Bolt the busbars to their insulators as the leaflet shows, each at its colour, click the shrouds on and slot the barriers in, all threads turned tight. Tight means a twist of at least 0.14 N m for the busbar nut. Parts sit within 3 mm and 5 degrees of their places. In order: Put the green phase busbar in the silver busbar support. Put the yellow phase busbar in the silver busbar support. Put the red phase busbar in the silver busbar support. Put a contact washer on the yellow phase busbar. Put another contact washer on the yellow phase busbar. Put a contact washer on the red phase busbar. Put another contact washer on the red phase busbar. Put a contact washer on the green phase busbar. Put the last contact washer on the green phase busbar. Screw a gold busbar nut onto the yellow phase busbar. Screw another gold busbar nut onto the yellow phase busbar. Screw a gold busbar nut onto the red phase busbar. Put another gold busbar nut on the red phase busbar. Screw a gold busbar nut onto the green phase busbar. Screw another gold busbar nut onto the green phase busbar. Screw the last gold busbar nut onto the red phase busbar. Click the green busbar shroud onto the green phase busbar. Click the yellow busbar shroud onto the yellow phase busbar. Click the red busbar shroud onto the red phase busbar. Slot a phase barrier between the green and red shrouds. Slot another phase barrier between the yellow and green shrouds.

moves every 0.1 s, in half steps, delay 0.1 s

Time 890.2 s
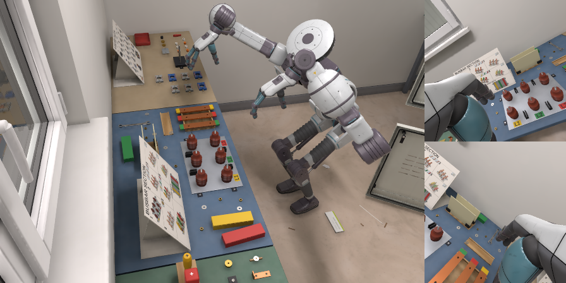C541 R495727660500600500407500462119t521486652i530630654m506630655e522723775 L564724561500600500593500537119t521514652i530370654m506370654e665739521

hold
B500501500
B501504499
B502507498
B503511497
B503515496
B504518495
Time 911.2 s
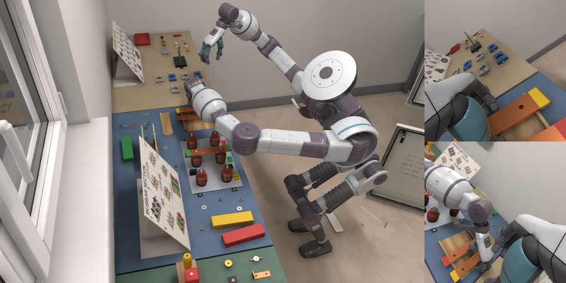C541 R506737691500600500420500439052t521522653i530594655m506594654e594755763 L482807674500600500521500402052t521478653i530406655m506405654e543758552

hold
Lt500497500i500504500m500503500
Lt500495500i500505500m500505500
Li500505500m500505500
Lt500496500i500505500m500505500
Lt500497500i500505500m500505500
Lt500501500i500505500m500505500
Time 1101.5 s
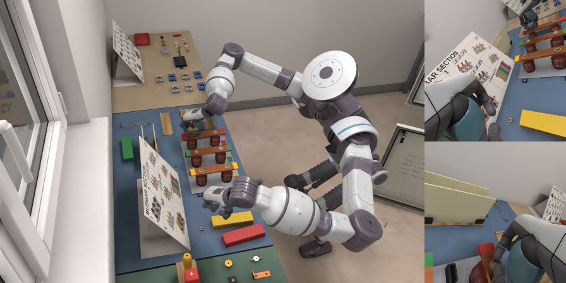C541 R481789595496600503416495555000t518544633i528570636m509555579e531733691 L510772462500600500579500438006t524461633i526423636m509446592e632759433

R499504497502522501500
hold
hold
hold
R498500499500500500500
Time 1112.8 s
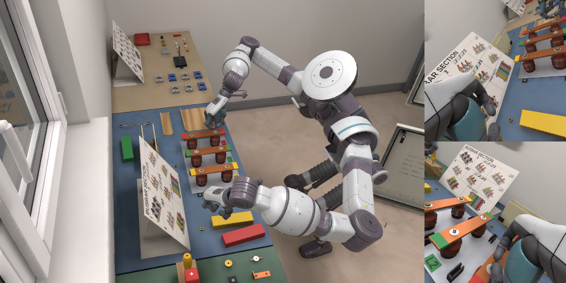C541 R510785601501599484416492447000t524543634i527570636m509555579e558745737 L510772462500600500579500438006t524461633i526423636m509446592e632759433

R497512501
R500510500
R500510500
R500514500
R500512500
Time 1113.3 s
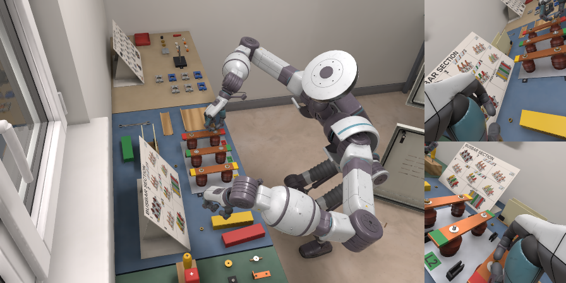C541 R509787601501599484416492447000t524543633i527570636m509555579e557746738 L510772462500600500579500438006t524461633i526423636m509446592e632759433

R498508499
hold
hold
R498500499
hold
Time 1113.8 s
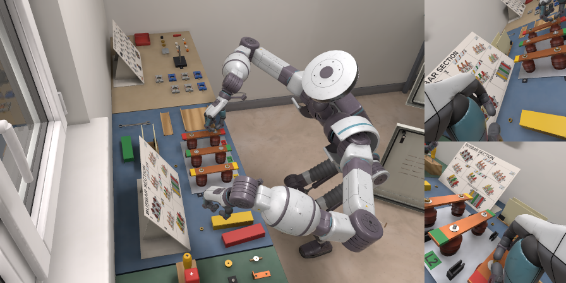C541 R509788601501599483416492447000t524543633i527570636m509555579e558746738 L510772462500600500579500438006t524461633i526423636m509446592e632759433

hold
hold
R500500500
hold
hold
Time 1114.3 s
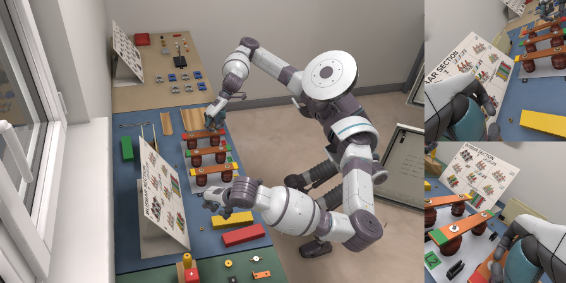C541 R509787601501599484416492447000t524543633i527570636m509555579e558746738 L510772462500600500579500438006t524461633i526423636m509446592e632759433

hold
hold
Rt501504498i501496498
Rt501500500i500499500
Rt500499500i500501500
hold
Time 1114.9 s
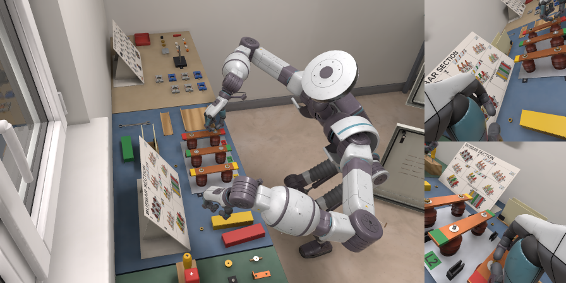C541 R509787601501599484416492447000t524543633i527570637m509555579e558746738 L510772462500600500579500438006t524461633i526423636m509446592e632759433

Rt500498500i500502500
Ri500502500
Rt500495500i499506500m500500502
Rt500496500i499506499m500499507
Rt500498500m500500507
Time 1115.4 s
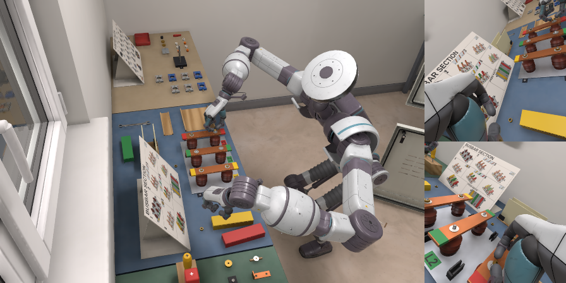C541 R509787601501599484416492447006t524539633i526575636m509555580e558746738 L510772462500600500579500438006t524461633i526423636m509446592e632759433

Rt500501500m500500508
R502504496502500501500m500500507
R505512491507500504500m500499506
R507512490511500505500
R507506490512502508500
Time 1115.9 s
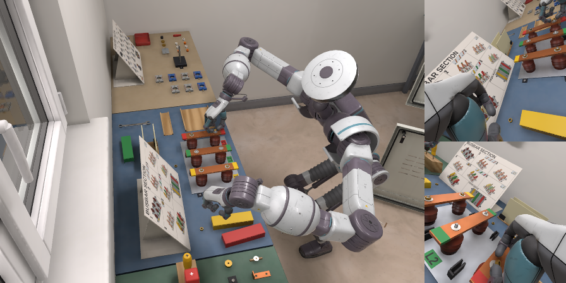C541 R510789600499599487416492447007t524539633i526578636m509554592e556746736 L510772462500600500579500438006t524461633i526423636m509446592e632759433

R505500489510502507500
R507500490511500505500
R511500497509500505500
R517500502
R509500518
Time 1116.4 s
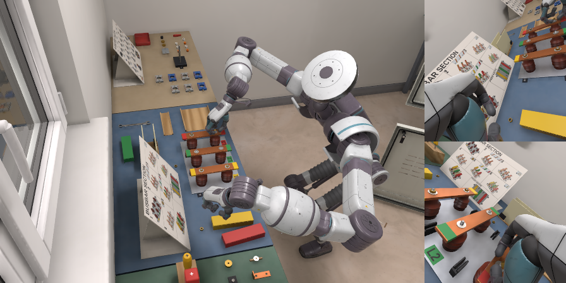C541 R512789599493600495416492447007t524539633i526578636m509554592e552743732 L510772462500600500579500438006t524461633i526423636m509446592e632759433

R489500539e527508530
R467502537e522506523
R456502511i500499500e499502497
R472500476e479494476
R506502454e468490461
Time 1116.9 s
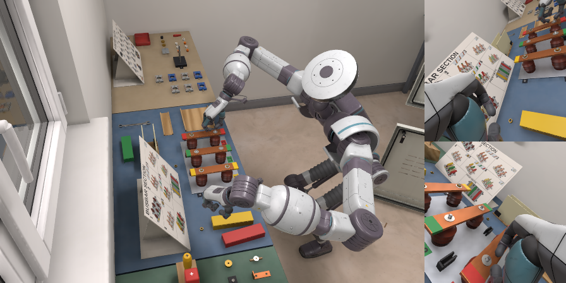C541 R506789604494600495416492447007t524539633i526578636m509554592e556744736 L510771462500600500579500438006t524461633i526423636m509446592e632758433

R531498462e479488471
R547498488e498496495
R530500520t504503499e518504518
R495500545t501501500e532508534
R469502538
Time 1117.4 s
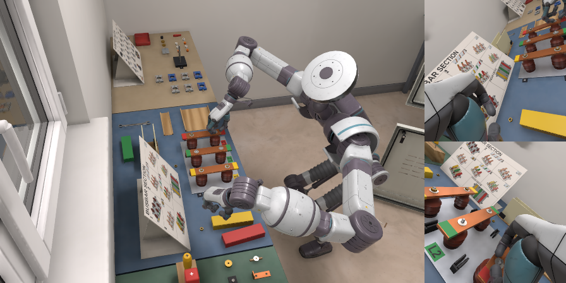C541 R513789601493600496416492447007t525539633i526578636m509554592e554743733 L510772461500600500579500438006t524461633i526423636m509446592e632759433

R457502509
R472502476
R503500454
R531498462
R548500486t505502499
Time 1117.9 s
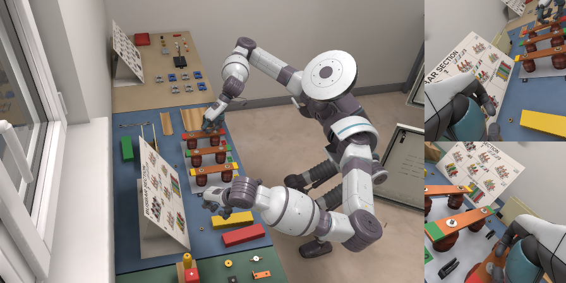C541 R508789600494600495416492447009t519536634i526578636m509554592e553744732 L510772462500600500578500438006t524461633i526423636m509446592e632758433

R529500517t504503499e518498518
R495500545t501501500e534504538
R468500540
R456500511
R472500476
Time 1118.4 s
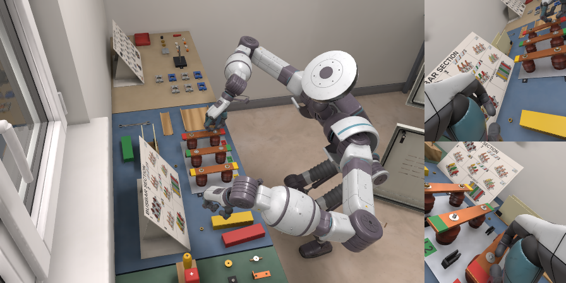C541 R508789605493600495416492447006t525539634i526578636m509554592e556744736 L510772462500600500579500438006t524461633i526423636m509446592e632759433

R506500454
R531500462
R548500486e498490495
R541500512t510501500e517494515
R501500541t503500499
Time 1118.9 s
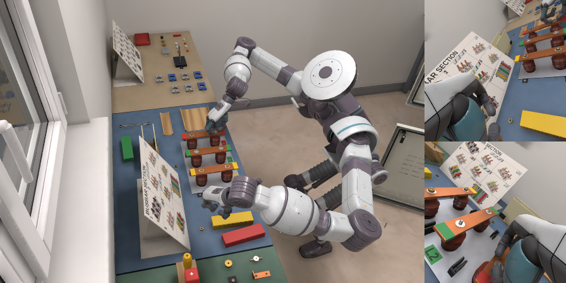C541 R512789599493600495416492446007t523539634i526578636m509554592e552743732 L510772462500600500578500438006t524461633i526423636m509446592e632759434

R469502538
R453502512t499500500
R471502478t499500500
R506500454e470482462
R532498460
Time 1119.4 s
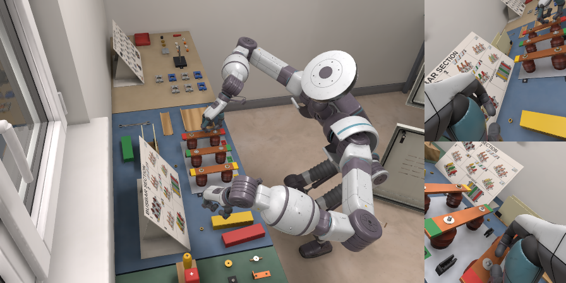C541 R506790602494600495416492447007t523538633i526578636m509554592e554744734 L510772462500600500579500438006t524461633i526423636m509446592e632759433

R548498486t506501500
R534498517t508503500
R496500543t502501500
R469502538
R456502511t499500500
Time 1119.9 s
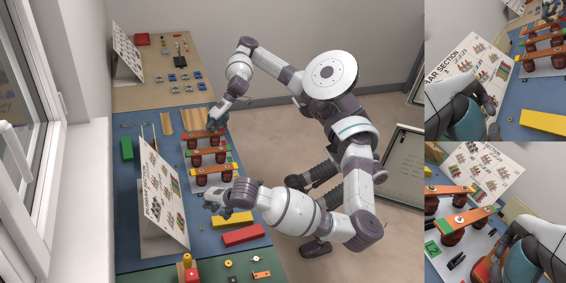C541 R511789604493600495416492447007t525539633i526578636m509554592e555744735 L510772461500600500579500438006t524461633i526423636m509446592e632758433

R471500478e480490474
R506500454e470484462
R522498457e474488467
R518500473e485494481
Re492496489
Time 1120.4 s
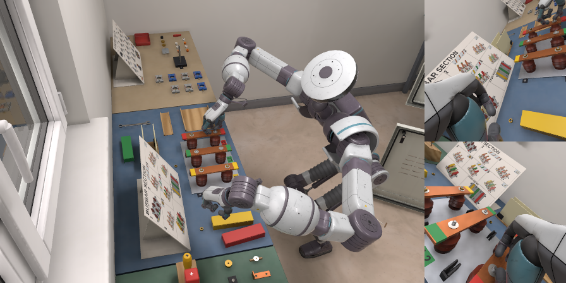C541 R507789599493600496416492447007t513538633i526578636m509554592e552743731 L509772462500600500578500438006t524461633i526423636m509446592e632759433

Rt512502500
Rt513502500
R522500491t515502500
R541500499t517503500 L502500496
R538500513t518503500
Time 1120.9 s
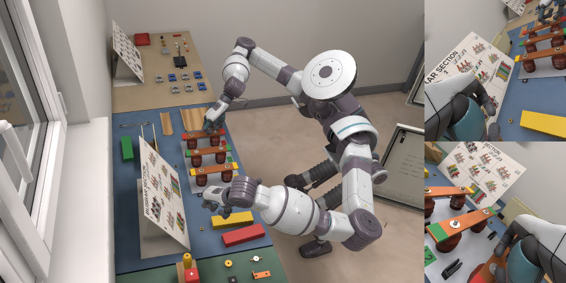C541 R509789599494600495416492446007t521538633i526578636m509554592e552743731 L509772462500600500578500438006t524461633i526423636m509446592e632758434

R499498540t503501500
R468500540t496499500
R455502513t494498500e502496501
R471502478e480488474
R506500454e471486465
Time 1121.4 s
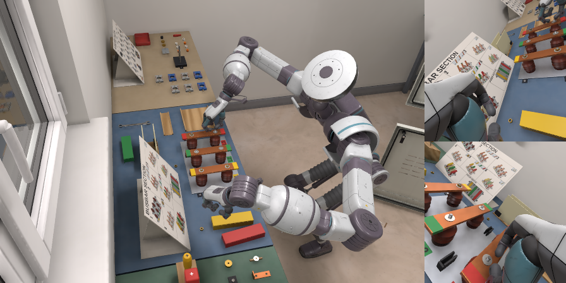C541 R506789604494600495416492447006t525539633i526578636m509554592e556744735 L510772462500600500579500438006t524461633i526423636m509446592e632759433

R534498461
R549500487
R536498514t509502501
R497500541t502501500
R469502538
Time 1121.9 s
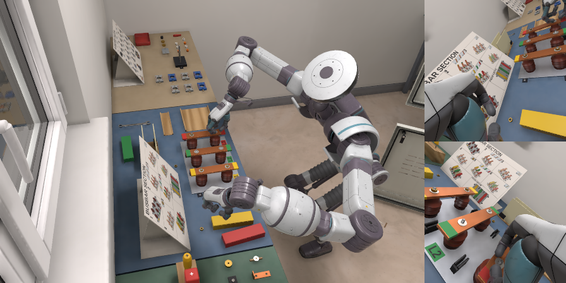C541 R513789601493600495416492446007t525539633i526578636m509554592e554743733 L510772461500600500579500438006t524461633i526423636m509446592e632758433

R455504513t499500500
R471502478e481490479
R504500453
R532496460
R549498487
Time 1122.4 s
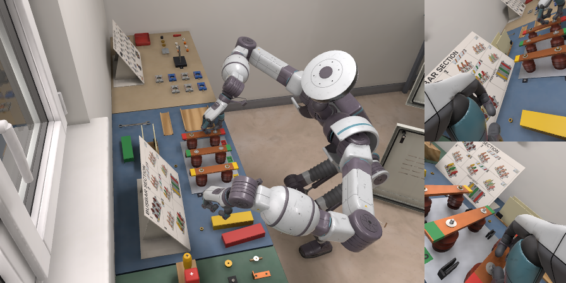C541 R507789600494600496416492447008t516538633i526578636m509554592e553743732 L510772462500600500578500438006t524461633i526423636m509446592e632759433

R537500515t509502500
R497500541t502501500
R467502537e523506525
R455502513
R473500479
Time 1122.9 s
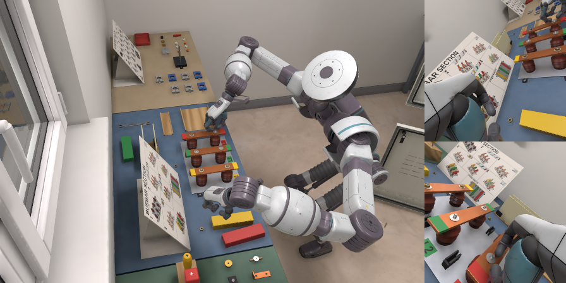C541 R509789605493600495416492447007t525539634i526578636m509554592e556744736 L510772462500600500579500438006t524461633i526423636m509446592e632759433

R506500454
R532500460
R545500487
R527500521t502502499e520498522
R495500545e533506537
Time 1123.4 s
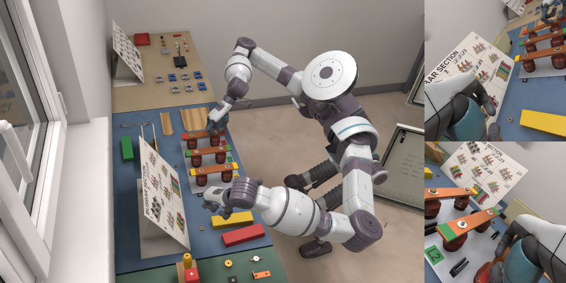C541 R513789599493600496416492446007t524538634i526578636m509554592e552743731 L510772461500600500579500438006t524461633i526423636m509446592e632759433

R469500538e524508528
R457500509
R472502476
R503500454
R533500463
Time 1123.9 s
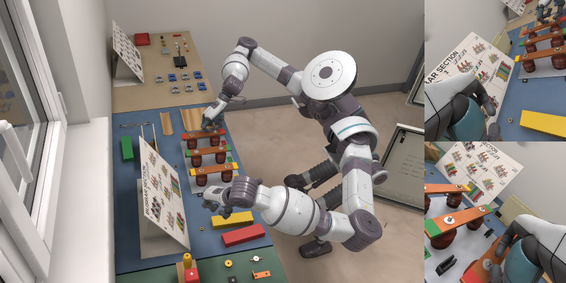C541 R506789602494600495416492447007t523538633i526578636m509554592e554744734 L510772462500600500579500438006t524461633i526423636m509446592e632759433

R549500487
R538498513t509502500e517494515
R497498541t502501500
R469500538
R455502513t499500500
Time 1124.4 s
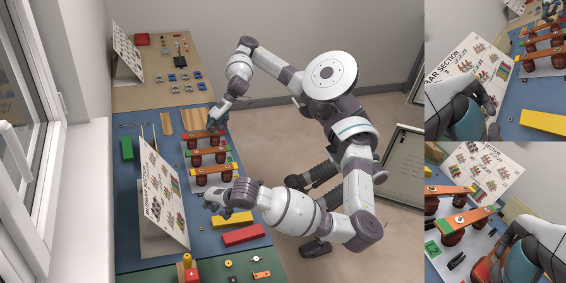C541 R511789604493600495416492447007t525539633i526578636m509554592e555743735 L510772461500600500579500438006t524461633i526423636m509446592e632759433

R471502478
R504500453
R526500459
R530500486t505501500e496492494
R526500502501500498500t510501500e506492505
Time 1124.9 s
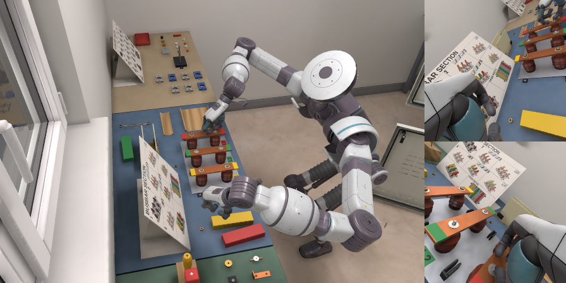C541 R508789599494600495416492447007t514538633i526578636m509554592e552743731 L509772462500600500578500438006t524461633i526423636m509446592e632759434

R509498509t509502500e508494506
R495500511504500497500t502501500
hold
Rt498499500
hold
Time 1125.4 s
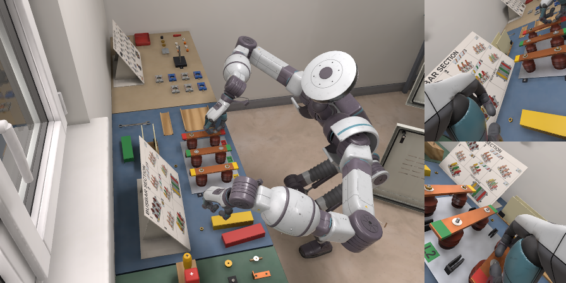C541 R510789601495600497416494446006t525539633i526578636m509554592e553742732 L510772462500600500579500438006t524461633i526423636m509446592e632759433

R502498501
hold
hold
R500500500501502498500t500501500i500498499
R500498500t500503499i501496498m500500499
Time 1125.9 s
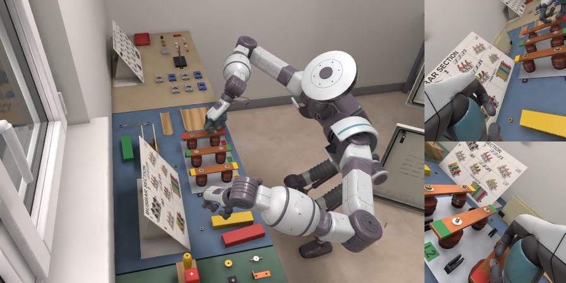C541 R510789601495600497416494446007t524538633i526578636m509554592e553742732 L510772462500600500579500438006t524461633i526423636m509446592e632759433

Rt500501500i500499500m500500501
hold
hold
Rt500502500i501497500
Rt500504500i501495500
Rt500504500
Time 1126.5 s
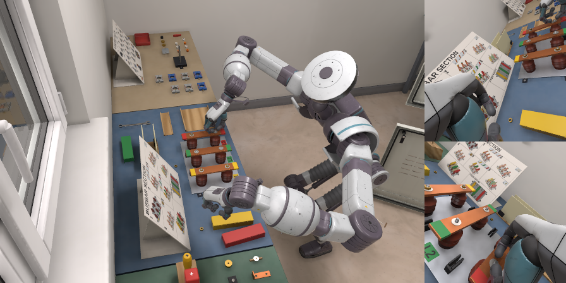C541 R510789601496600497415495447003t524541633i527575635m509554593e553742732 L510772462500600500579500438006t524461633i526423636m509446592e632759433

Rt500504500i500495500
Rt500503500i500495500
Rt500503500i501495500
Rt500499500i500499500
Rt500502498i500498498m500500498
Rt500504498i500496498m500500497
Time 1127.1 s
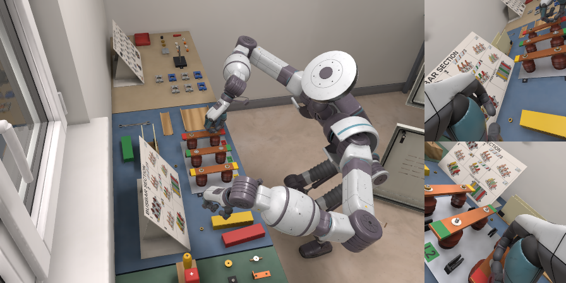C541 R510789601496600497415495447000t524545633i527568636m509554593e553742732 L510772462500600500579500438006t524461633i526423636m509446592e632759433

hold
Rm500500498
Ri501496498m500500498
Rt501504498i501495497m500500497
Rt500502499i500497499m500500499
Rt499500500i499500500m500500502
Rt500499500i500501500m500500502
hold
Rt500498500i500502500
Rt500498500
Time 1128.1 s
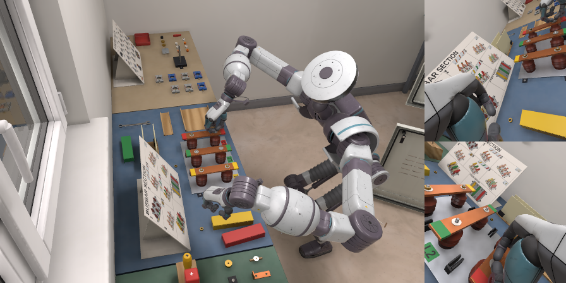C541 R510789601496600497415495447000t524544633i527569635m509554590e553742732 L510772462500600500579500438006t524461633i526423636m509446592e632759433

Rt500495500i499506500
Rt500495500i499507500m500500502
Rt500497500
hold
Rm500500501
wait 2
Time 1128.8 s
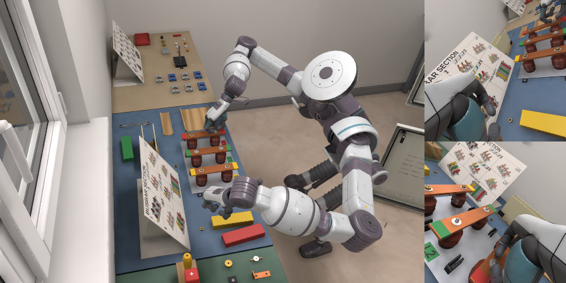C541 R510789601496600497415495447005t524539633i526576636m509554592e553742732 L510772462500600500579500438006t524461633i526423636m509446592e632759433

R500502500498500499500
hold
R500502500
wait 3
Rt500504501i500496500
Rt500505500i500495500
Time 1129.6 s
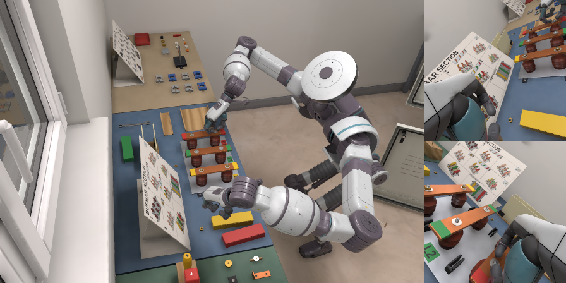C541 R510789601496600497415495447005t524539633i526576636m509554592e553742732 L510772462500600500579500438006t524461633i526423636m509446592e632759433

Rt500505500i501495500
Rt500504500i501495500
Ri501495500
Rt500498500i500495500
Rt501503497i501496497
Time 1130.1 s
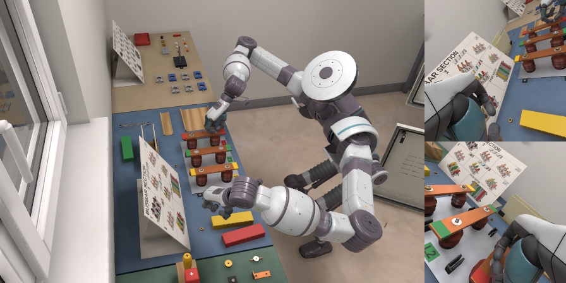C541 R510789601496600497415495447000t524545634i528569636m509554592e553742732 L510772462500600500579500438006t524461633i526423636m509446592e632759433

Rt502514492i502488491m500500497
Rt503523487i504481486m500499496
Ri505480486m500500496
Rt503520489i504482488m500500496
Rt502516492i503485491m500500496
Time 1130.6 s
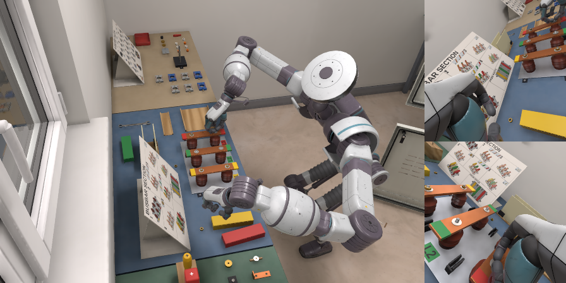C541 R510789601496600497415495447000t524546633i527568635m509554588e553742732 L510772462500600500579500438006t524461633i526423636m509446592e632759433

Rt502512494i503488493m500500496
Rt501511495i502489494m500500496
Rt501513493i500487491m500500496
Rt501507497i499493496m500500499
Rt501500500i499500500m500500503
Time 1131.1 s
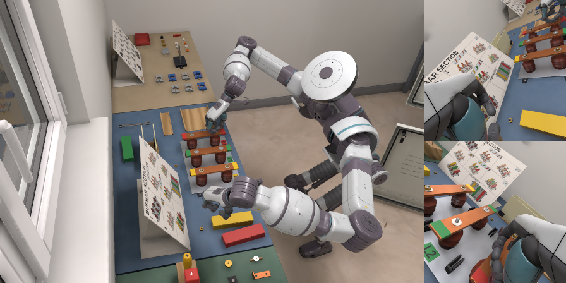C541 R510789601496600497415495447000t524547633i533565634m509554582e553742732 L510772462500600500579500438006t524461633i526423636m509446592e632759433

Ri498505503m500500503
Rt501498500i499505502
Rt501498500i500505502
R495502504t500498500i500504501
Rt500494500i500506500
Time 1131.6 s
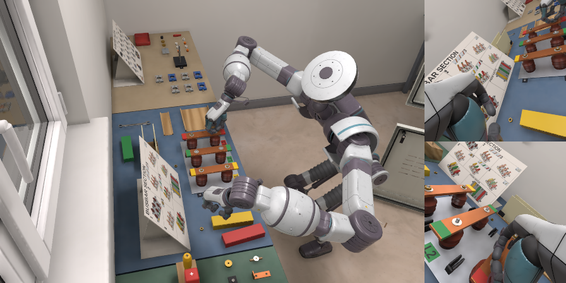C541 R510789601496600497415495447000t525545633i531569636m509554584e553742732 L510772462500600500579500438006t524461633i526423636m509446592e632759433

Rt499492501i498508500m500500504
Rt499495500m500500506
Rt499499500i497503500m499500506
Rt500502500m499501504
Ri498500500
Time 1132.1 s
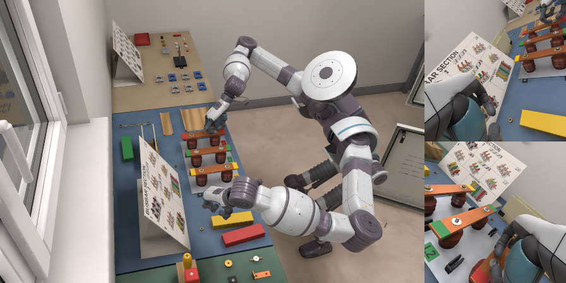C541 R510789601496600497415495447006t524538633i528577636m508554591e553742732 L510772462500600500579500438006t524461633i526423636m509446592e632759433

Rt500501500m500500502
hold
Rm500500501
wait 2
R500492500t500499500i500501500 L491516504501502503500t500501500i500499499
R500482500 L479538510503506504500
R498470499 L465562516503510504500i500499500
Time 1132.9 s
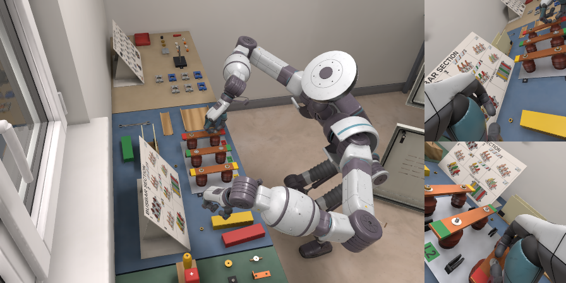C541 R510789601496600497415495447005t524540633i526577636m508554593e553742732 L509773462499600500578501438006t524461633i526423636m509446592e632759433

R496464503 L456578520504514505500e474522507
R493472523 L451588522506514505500
R490484546500498500500 L453584521506514505500
R486490571501496498500 L463568519503512504500
R481488589e559518560 L475544514501508503500
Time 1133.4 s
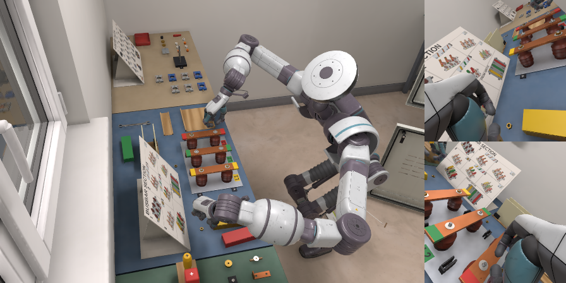C541 R509781606496600497416495446006t524539633i526578636m508554593e557741736 L498794467496600505570507429007t524461633i526422635m509446592e624767436

R482486596501498498500e565518561 L486522509501504503500
R482484596503496499500e564520555
R480486595e560524549
R478486595501498498500e559522544
R477488596502496496500
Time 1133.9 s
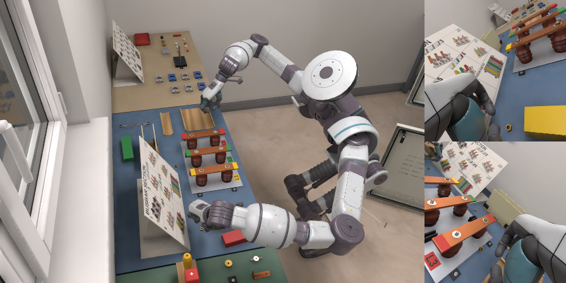C541 R503778631497600498417496444007t524539633i526578636m508554593e574747751 L494799469495600506567508426007t524461633i526422635m509446592e621770437

R477488596 L500500500
R478488595503498499500
R479486593503496499500
R480486591504496497500
R482488587
